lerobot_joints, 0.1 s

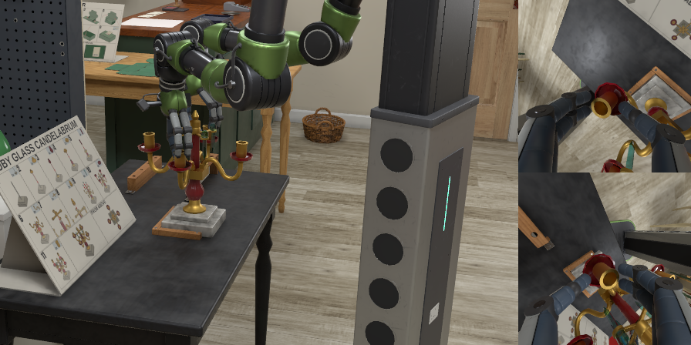R joints -7 16 78 0 -80 -171, 526 -148 967, -44 6 -89, -90 1 44, 37, tips 0 -28 145, 12 27 146, -12 26 146. L joints -24 4 94 4 -81 170, 437 66 968, -33 21 -92, 76 -52 -39, 37, tips 0 28 145, 12 -27 146, -12 -27 147. Torso joints 822. Base. Camera -648 1371 1491, 52 -79 -32, -83 -56 3
{"right_j1.pos": -7.2, "right_j2.pos": 15.9, "right_j3.pos": 78.0, "right_j4.pos": 0.4, "right_j5.pos": -80.0, "right_j6.pos": -170.5, "right_grip.pos": 29, "right_thumb_x.pos": 0.0, "right_thumb_y.pos": -27.7, "right_thumb_z.pos": 145.4, "right_index_x.pos": 11.5, "right_index_y.pos": 26.5, "right_index_z.pos": 146.4, "right_middle_x.pos": -11.5, "right_middle_y.pos": 26.2, "right_middle_z.pos": 146.2, "left_j1.pos": -23.6, "left_j2.pos": 4.2, "left_j3.pos": 93.6, "left_j4.pos": 4.1, "left_j5.pos": -81.2, "left_j6.pos": 169.6, "left_grip.pos": 30, "left_thumb_x.pos": 0.0, "left_thumb_y.pos": 27.8, "left_thumb_z.pos": 145.2, "left_index_x.pos": 11.5, "left_index_y.pos": -26.9, "left_index_z.pos": 146.4, "left_middle_x.pos": -11.5, "left_middle_y.pos": -26.5, "left_middle_z.pos": 146.8, "t1.pos": 822.1, "forward.pos": 0.0, "left.pos": 0.0, "turn_left.pos": 0.0}

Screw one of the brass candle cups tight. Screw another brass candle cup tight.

{"right_j1.pos": -7.2, "right_j2.pos": 15.9, "right_j3.pos": 77.5, "right_j4.pos": 0.4, "right_j5.pos": -79.5, "right_j6.pos": -170.6, "right_grip.pos": 22, "right_thumb_x.pos": 0.0, "right_thumb_y.pos": -19.7, "right_thumb_z.pos": 145.4, "right_index_x.pos": 11.5, "right_index_y.pos": 18.5, "right_index_z.pos": 146.4, "right_middle_x.pos": -11.5, "right_middle_y.pos": 18.2, "right_middle_z.pos": 146.2, "left_j1.pos": -23.6, "left_j2.pos": 4.2, "left_j3.pos": 93.2, "left_j4.pos": 4.1, "left_j5.pos": -80.8, "left_j6.pos": 169.6, "left_grip.pos": 22, "left_thumb_x.pos": 0.0, "left_thumb_y.pos": 19.8, "left_thumb_z.pos": 145.2, "left_index_x.pos": 11.5, "left_index_y.pos": -18.9, "left_index_z.pos": 146.4, "left_middle_x.pos": -11.5, "left_middle_y.pos": -17.5, "left_middle_z.pos": 146.8, "t1.pos": 822.1, "forward.pos": -0.1, "left.pos": 0.1, "turn_left.pos": 0.0}
